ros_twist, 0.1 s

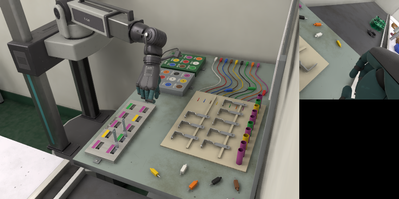R 638 -326 921, 4 -1 -100, 14 -99 2, 4, tips 18 31 104, 18 65 105, 6 36 86, -9 32 79, -18 32 70. Base. Camera 1035 -1060 1517, -40 71 -57, 89 45 -7

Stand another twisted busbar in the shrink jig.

twist: {linear: {x: 0.109, y: 0.117, z: 0.000}, angular: {x: -0.21, y: 0.64, z: 0.30}}
gripper: {position: 0.005}
thumb: {thumb_x: 0.000, thumb_y: 0.000, thumb_z: 0.000}
index: {index_x: 0.000, index_y: 0.000, index_z: 0.000}
middle: {middle_x: 0.000, middle_y: 0.000, middle_z: 0.000}
ring: {ring_x: 0.000, ring_y: 0.000, ring_z: 0.000}
little: {little_x: 0.000, little_y: 0.000, little_z: 0.000}
cmd_vel: {linear: {x: 0.000, y: 0.000}, angular: {z: 0.00}}
